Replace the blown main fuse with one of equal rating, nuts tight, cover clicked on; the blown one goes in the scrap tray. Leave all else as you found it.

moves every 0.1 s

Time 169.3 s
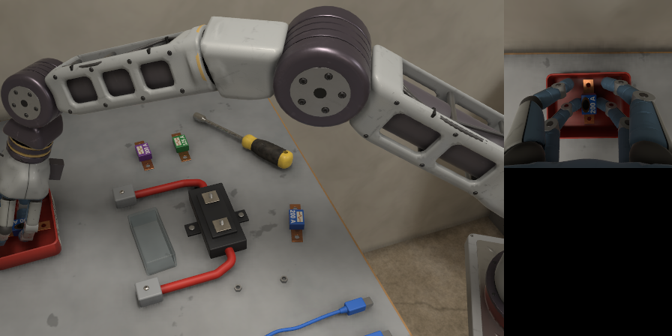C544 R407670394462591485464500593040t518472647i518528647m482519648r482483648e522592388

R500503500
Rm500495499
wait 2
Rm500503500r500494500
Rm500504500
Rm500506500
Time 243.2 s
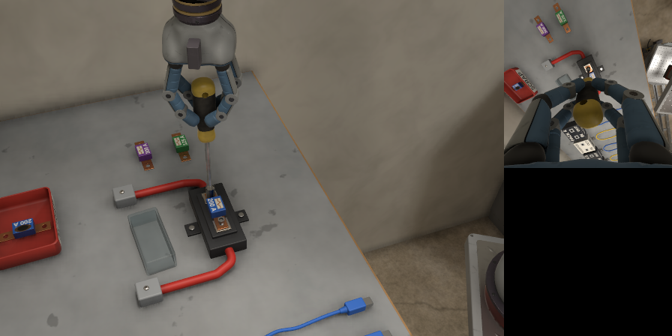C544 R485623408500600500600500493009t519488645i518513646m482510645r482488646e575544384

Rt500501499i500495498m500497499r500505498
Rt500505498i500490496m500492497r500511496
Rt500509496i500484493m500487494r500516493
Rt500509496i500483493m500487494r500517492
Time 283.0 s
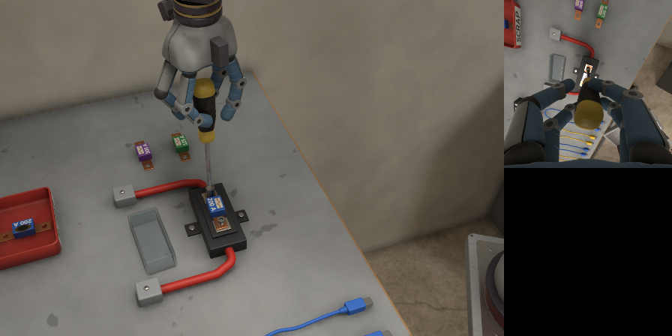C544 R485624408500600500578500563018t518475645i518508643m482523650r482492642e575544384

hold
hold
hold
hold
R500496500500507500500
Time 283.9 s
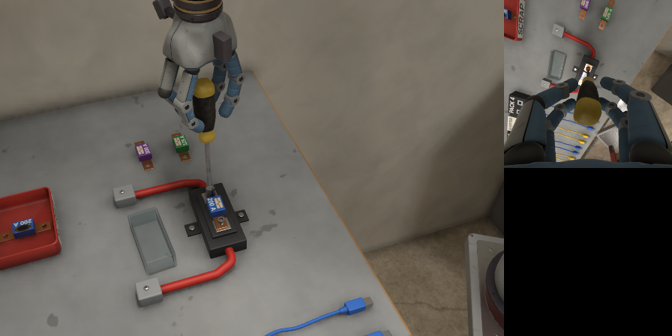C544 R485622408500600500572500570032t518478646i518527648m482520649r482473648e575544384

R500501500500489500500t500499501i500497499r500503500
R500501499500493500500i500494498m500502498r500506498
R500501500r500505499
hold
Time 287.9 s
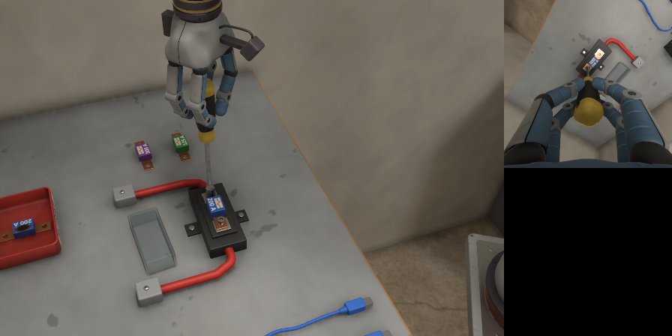C544 R485622408500600500452500412009t518488647i518513647m482513647r482486647e575544384

Rt500501499i500495498m500496498r500506498
Ri500493498m500495497r500507498
Rt500502498i500492497m500494496r500508497
Ri500492497m500494497r500509497
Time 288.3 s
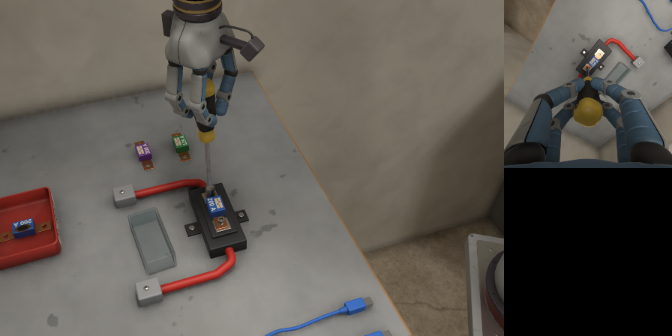C544 R485623408500600500452500412008t518488646i518512647m482511646r482488647e575544384

Rt500503499i500492497r500510497
Rt500504500m500494499
R500499500
R500499500500498500500
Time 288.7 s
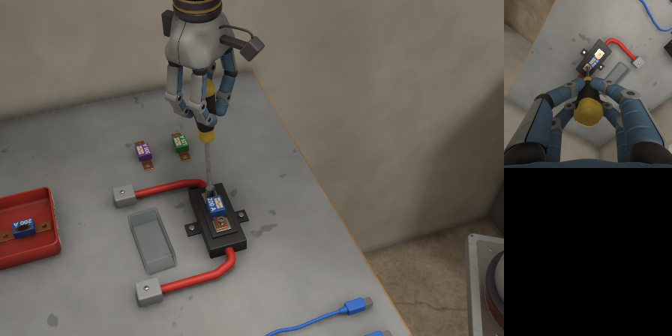C544 R485623408500600500452500412007t518489647i518511647m482512647r482489647e575544384

R500498500500496500500
R500497500500496500500
R500497500500497500500
R500496500
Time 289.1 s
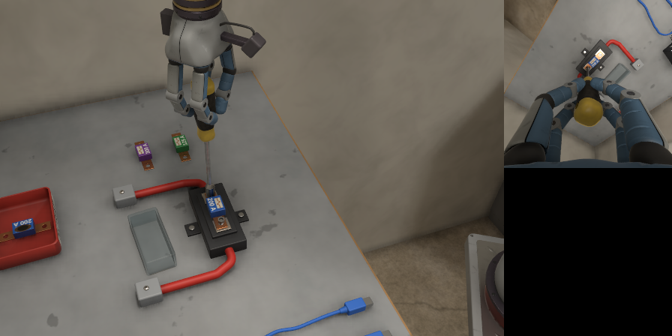C544 R485622408500600500456500410007t518489647i518511647m482511647r482489647e575544384

R500496500
hold
R500498500
hold
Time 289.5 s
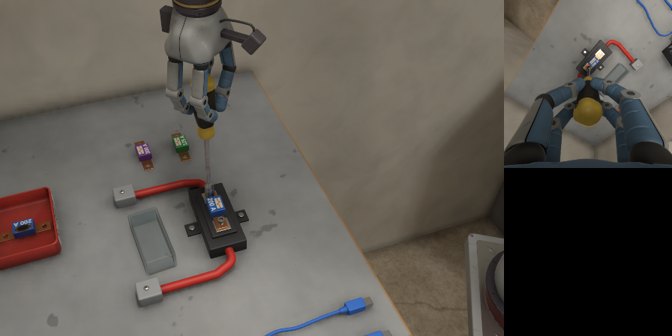C544 R485621408500600500456500410007t518489647i518511647m482511647r482489647e575544384

hold
hold
R500495500
R500489499500499500500
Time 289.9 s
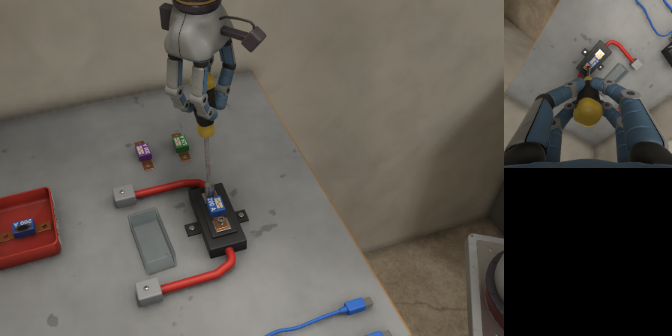C544 R485619408500600500456500410007t518489647i518511647m482511647r482489647e575544384

R501486498500495500500
R501486495500488500500
R502490489500474500500
R504496483501460500500
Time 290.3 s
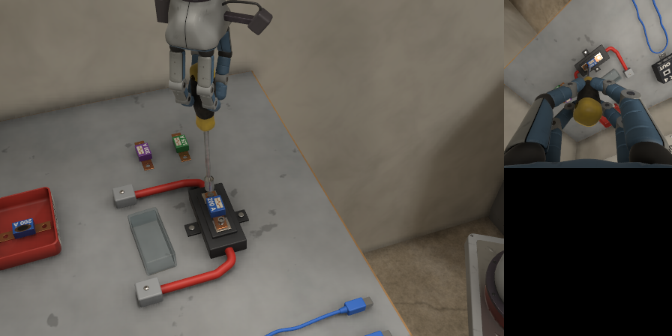C544 R486614405500600500482500402007t518489647i518511647m482511647r482489647e577544383

R505500480501453500500
R505500480500452500500
R504500480500452500500
R504499481500454500500
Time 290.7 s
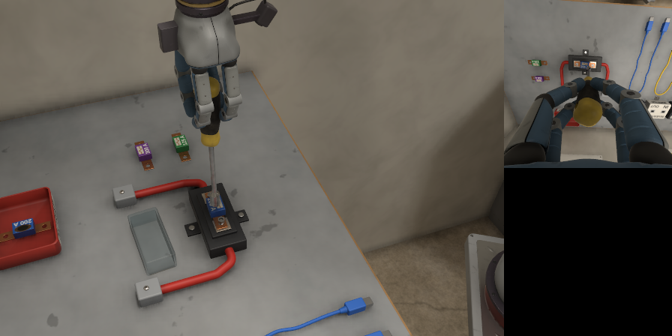C544 R488614397500600501549501413007t518489647i518511647m482511647r482489647e580542380

R504500483500461500500
R503500488500470500500
R502500493500483500500
hold
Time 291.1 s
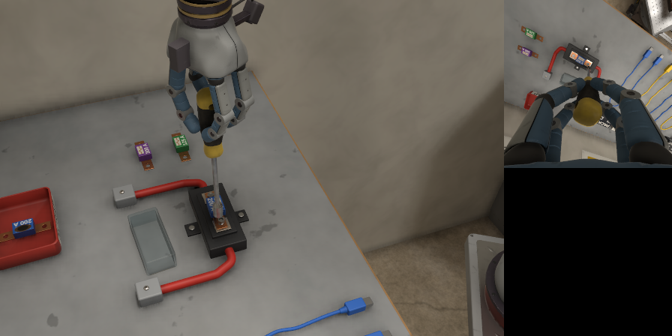C544 R489615392500600500577500436007t518489647i518511647m482511647r482489647e582541378

hold
hold
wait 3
R502503503500506500500
R503506506500512501500
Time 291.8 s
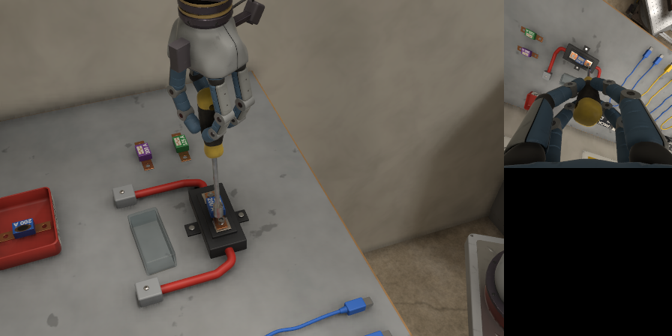C544 R489615393500600500575500434007t518489647i518511647m482511647r482489647e582541378

R503507506500512501500
R502505503500508501500
R501505501
R501504500
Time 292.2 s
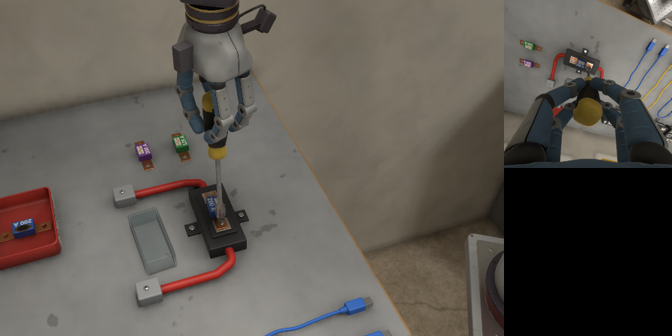C544 R490618394499600500566501425007t518489647i518511647m482511647r482489647e583541379

R500504500
R500503500
hold
hold
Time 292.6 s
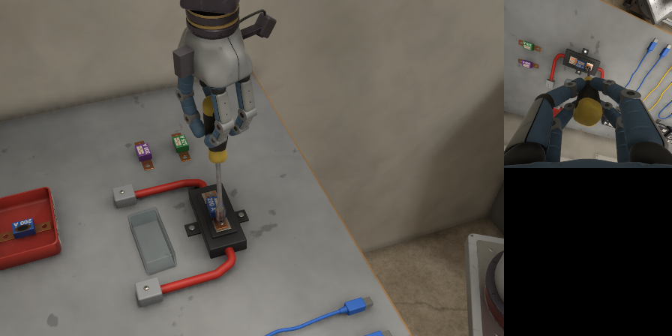C544 R490619394499600501566501425007t518489647i518511647m482511647r482489647e583541379

hold
hold
hold
hold
hold
hold
hold
hold
hold
hold
hold
hold
hold
R500500500
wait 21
R501500501
hold
hold
hold
hold
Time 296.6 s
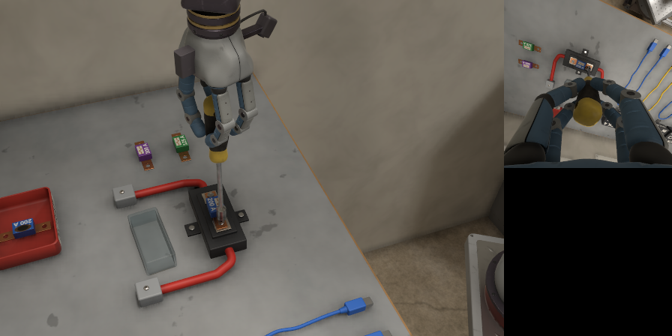C544 R490619395499600501566501425007t518489647i518511647m482511647r482489647e583541379

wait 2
R500501500
hold
R500501500
R500501500
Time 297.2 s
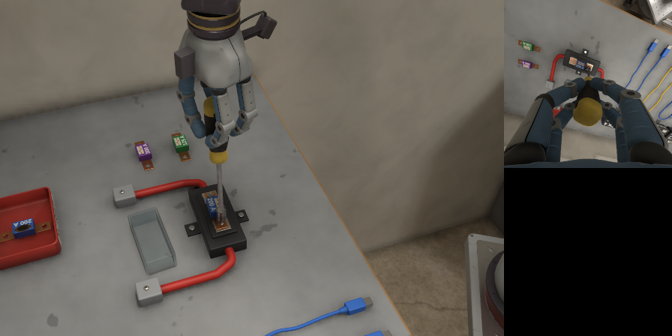C544 R490620395499600501566501425007t518489647i518511647m482511647r482489647e583541379

R500502500
R500502500
R500502500
R500504500
R500505500
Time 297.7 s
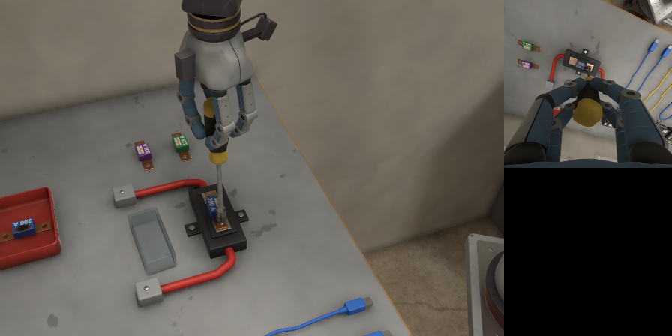C544 R490620395498600501566501425006t518489647i518511647m482511647r482489647e583541379

R500505500
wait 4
R500502500
R500500500
R500499500
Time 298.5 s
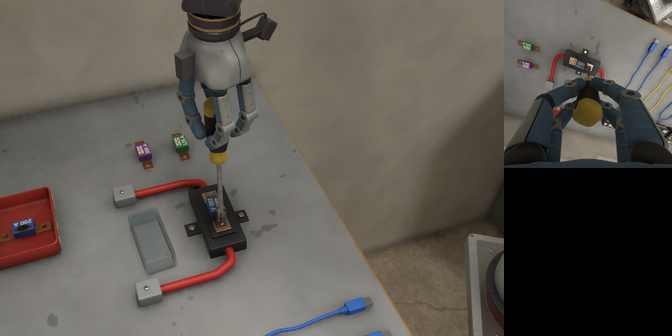C544 R490620395499600500566501425006t519489647i518511646m482511647r482489647e583541379

R500497499
hold
hold
hold
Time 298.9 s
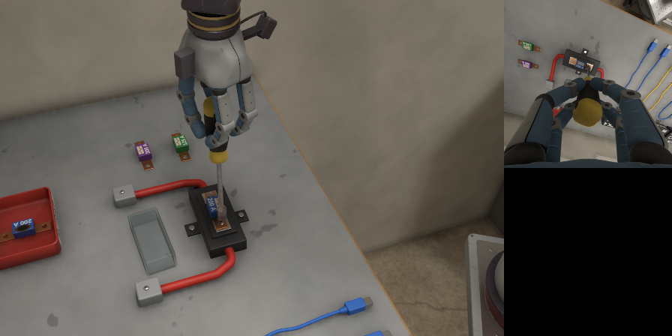C544 R490620395499600501566501425006t519489647i518511647m482511647r482489647e583541379

hold
hold
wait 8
R499500500
R499500499
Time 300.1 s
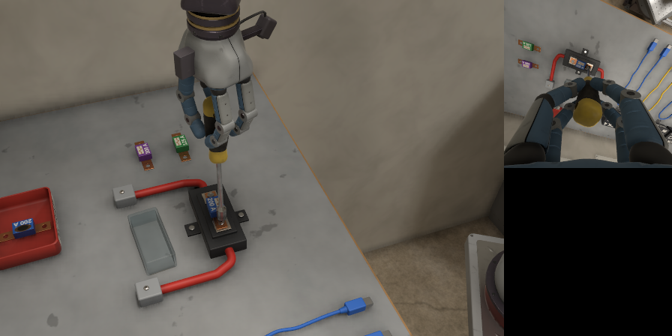C544 R490620395499600501566501425006t519489647i518511647m482511647r482489647e583541379

hold
hold
hold
hold
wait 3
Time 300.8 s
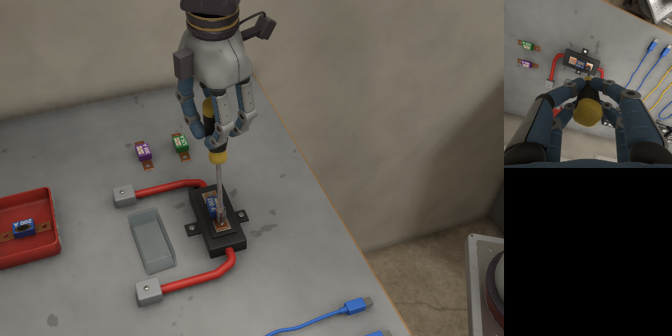C544 R490620394499600501566501425006t519489647i518511647m482511647r482489647e583541379

R500500500
R500501500
hold
R500502500
R500502500
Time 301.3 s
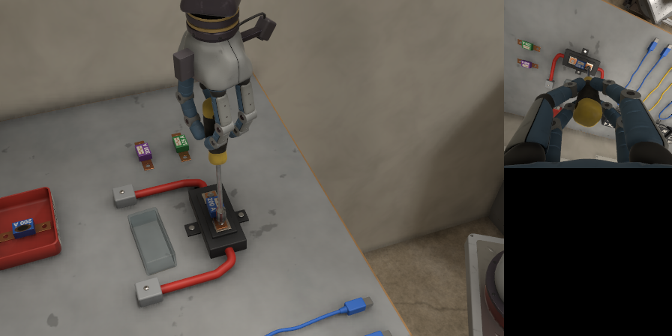C544 R490620394499600501566501425006t519489647i518511647m482511647r482489647e583541379

R500502500
R500502500
R500503500
hold
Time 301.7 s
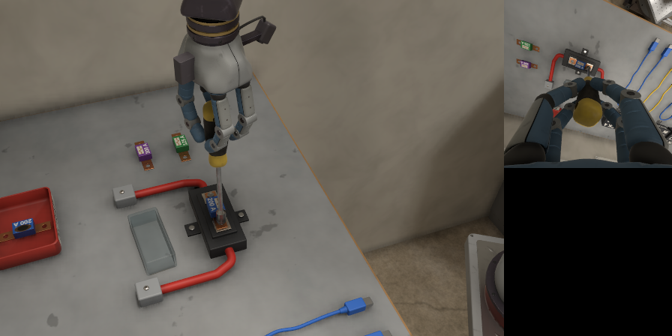C544 R490621394499600500566501425006t519489647i518511647m482511647r482489647e583541379

R500501500
hold
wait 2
R500500500500501499500
R500501500500503499500
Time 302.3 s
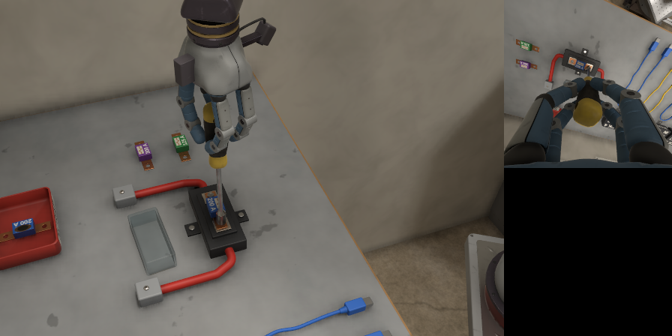C544 R490622394499600500566501425006t519489647i518511647m482511647r482489647e582541379

R500502500500505499500
R500501500500508499500
R500501500500513500500
R500500500500518500500
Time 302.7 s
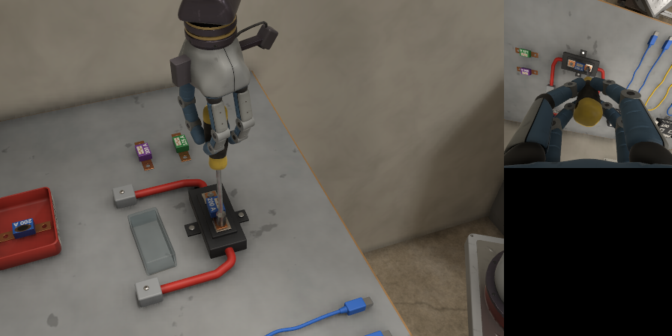C544 R490622394500600501559500419006t519489647i518511647m482511647r482489647e582542379

R500500500500526500500
R500500500500533500500
R501499500500542500500
R500499500499550500500
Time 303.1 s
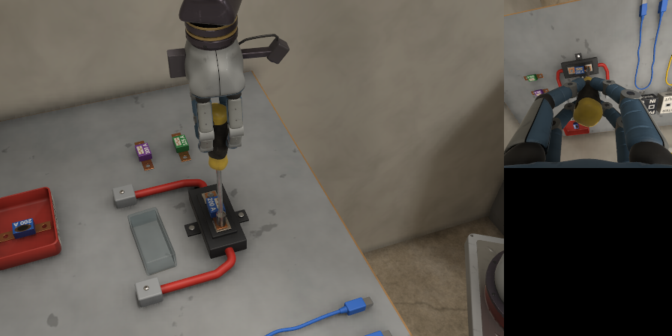C544 R490623394500600501522501402006t519489647i518511647m482511647r482489647e582542379

R500500500499553500500
R500500500500554500500
R500500500500554500500
R500500500500554500500
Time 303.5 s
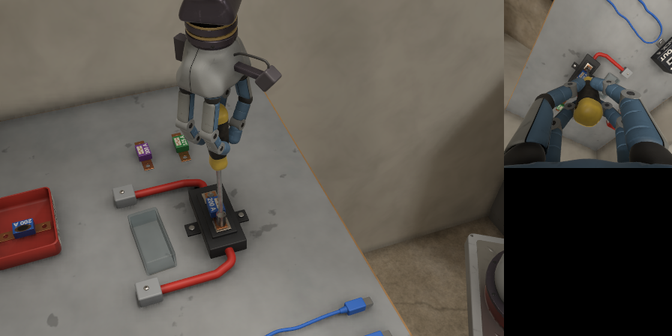C544 R490623394500600501440500420006t519489647i518511647m482511647r482489647e582542379

R500499500500554500500
R500499500500554500500
R500500500499554500500
R500500500499554500500
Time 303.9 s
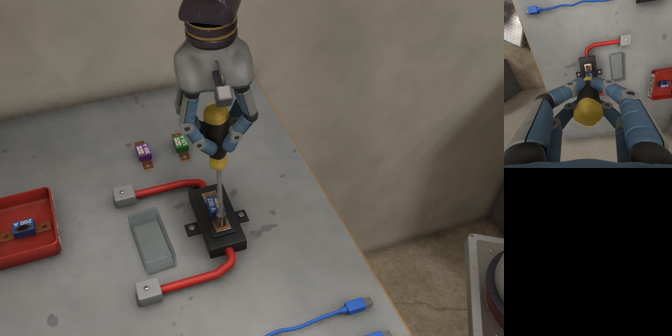C544 R490623394500600500401500486006t519489647i518511647m482511647r482489647e581542379

R500500500500554500500
R500500500500554500500
R500500500500554501500
R500499500500554501500
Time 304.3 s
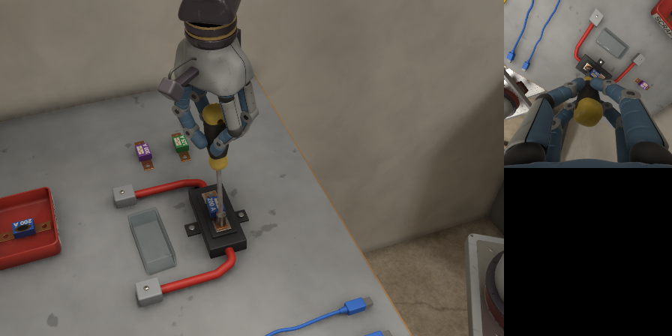C544 R490623394500600500420500560006t519489647i518511647m482511647r482489647e582542379

R500499500500554500500
R500500500500554500500
R500500500500554500500
R500499500500554501500
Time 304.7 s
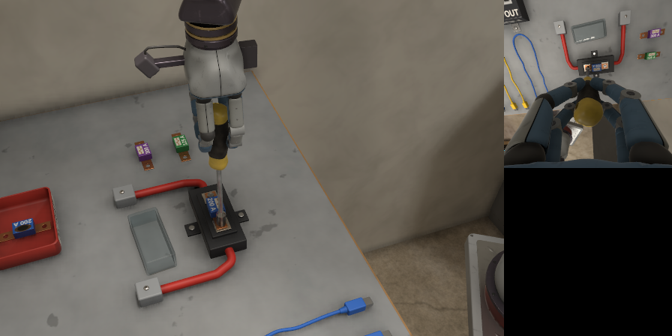C544 R490623394500600501475499597006t519489647i518511647m482511647r482489647e581542379

R500500500500554501500
R500500500500554500500
R500499500499554500500
R500500500500554500500
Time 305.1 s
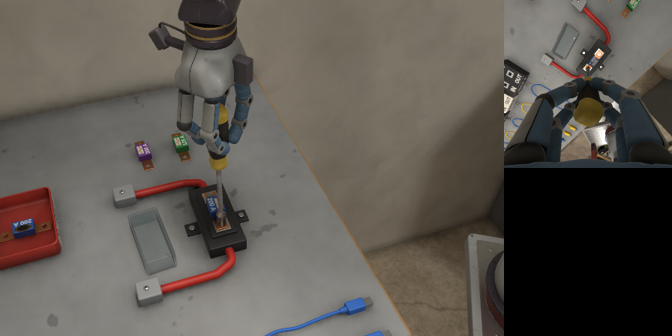C544 R490623394500600500559500581006t519489647i518511647m482511647r482489647e581542379

R500500500500554500500
R500500500500552500500
R500500500500544500500
R500499500500534500500
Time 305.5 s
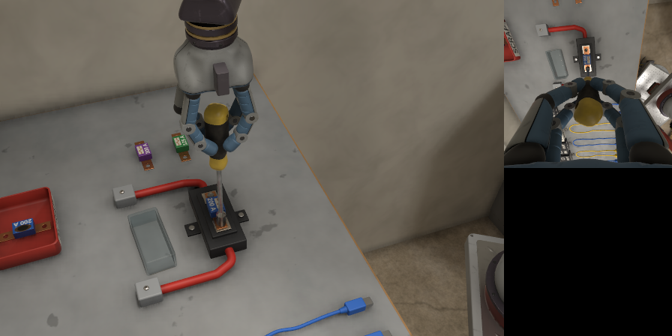C544 R490623394500600500596500528006t519489647i518511647m482511647r482489647e581542379

R500500500500520500500
hold
hold
hold
Rt500500499i500501500m500500499r500500499
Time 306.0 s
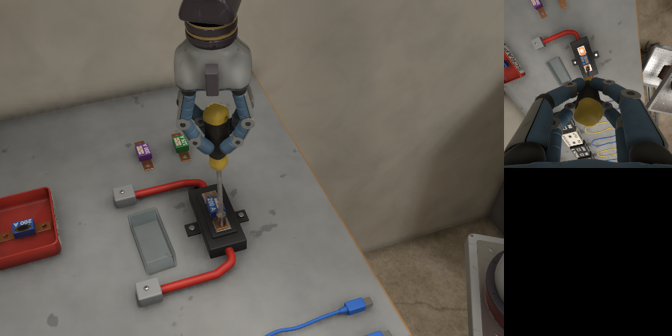C544 R490623394500600500600500504006t519489647i518511647m482511647r482489647e582542379

Rt500499500i500499500m500499500r500501500
R500500500500498500500i500501500m500501500r500499500
R500500500500497500500
R500500500500496500500t500499500i500501500m500501500r500499500
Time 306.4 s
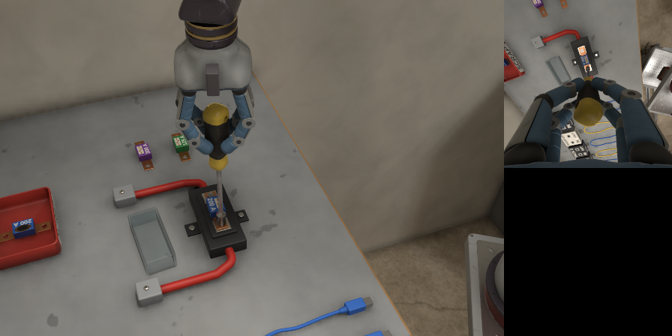C544 R490623394500600500600500506009t519488647i518513647m482512647r482487647e582542379

R500500500500492500500t500498500i500501500m500502500
R500500500500481500500t500495500i500505500m500506500r500495500
R500500500500469500500t500493500i500509499m500508500r500491499
R500500500500455500500t500493500i500510499m500507500r500491499
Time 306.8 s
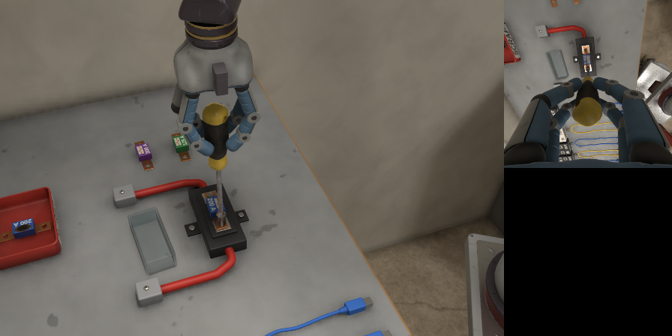C544 R490623394500600500595500532018t519483647i518517647m482517647r482483647e582542379

R500500500500445500500i500505500r500495500
R500500500501440500500i500501500r500499500
R500500500501439500500
R500500500500439500500
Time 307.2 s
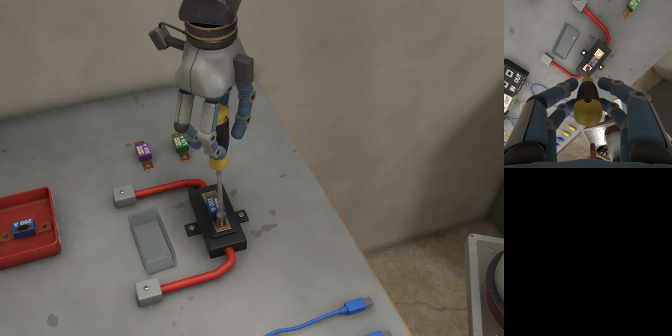C544 R490623394500600501550499587028t519479647i518522647m482521647r482478647e582542379

R500500500500438500500
R500500500500438500500
R500500500500439500500
R500500500500439500500
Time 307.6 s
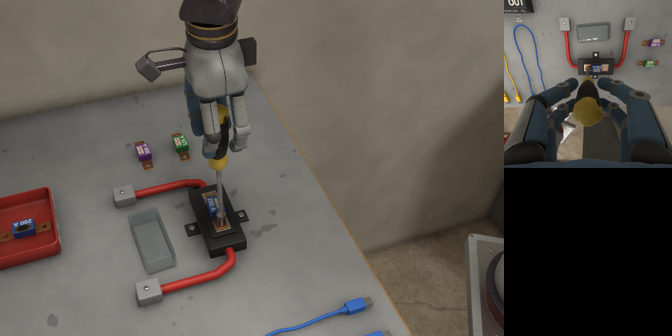C544 R490623394500600500454500589028t519478647i518522646m482521647r482478647e582542379

R500500500500439500500
R500500500500438500500
R500500500500438500500
R500500500501439500500
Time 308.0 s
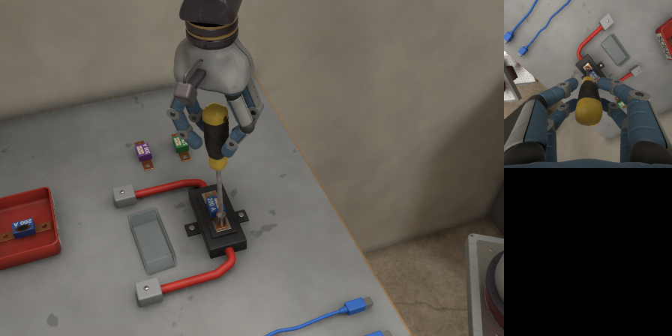C544 R490623394500600500402500520028t519478647i518522646m482521647r482478647e582542379

R500500500501439500500
R500500500500438499500
R500500500500438499500
R500500500500439500500
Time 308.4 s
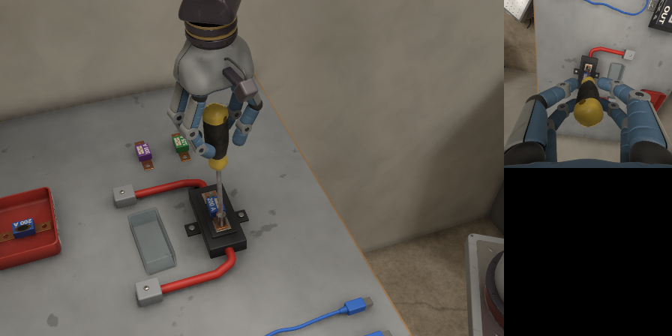C544 R490623394500600500423500437028t519478647i518522646m482521647r482478647e581542379

R500500500500439500500
R500500500500439500500
R500500500501439500500
R500500500501438500500
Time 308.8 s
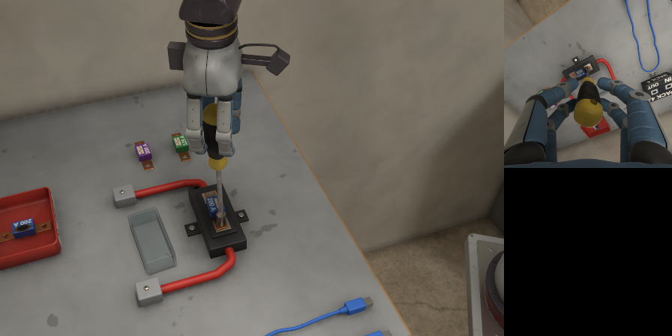C544 R490623394500600500500500400028t519478647i518522646m482521647r482478647e582542379

R500500500500438500500
R500500500500439500500
R500500500500441500500
R500500500500451500500
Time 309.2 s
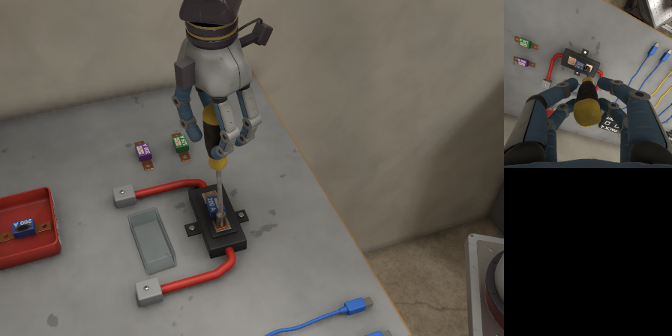C544 R490623394500600500570500429028t519478647i518522646m482521647r482478647e582542379

R500500500500465500500
R500500500500482500500
R500500500500494500500
hold
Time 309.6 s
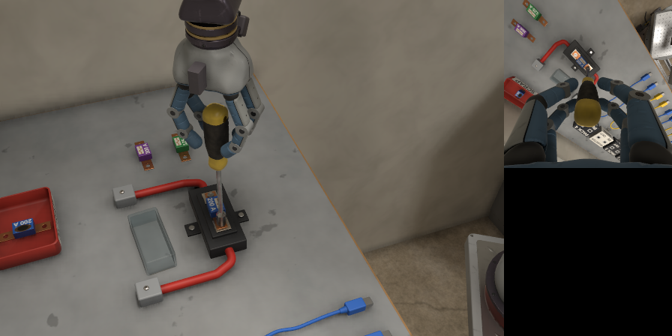C544 R490623394500600500593500464028t519478647i518522646m482521647r482478647e582542379

hold
Rt500505500i500497500m500496500r500504500
R500500500500501500500t500506500i500495500m500494500r500505500
R500500500500504500500t500506500r500505500
